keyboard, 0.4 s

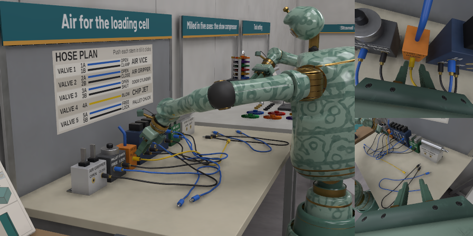R 384 264 2216, -65 64 -40, -52 1 85, 28. L -142 455 1609, -53 81 24, 42 0 91, 28. Base. Camera 532, 0 20 98, 100 0 0

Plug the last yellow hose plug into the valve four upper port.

L> d71 r53 w10 e10
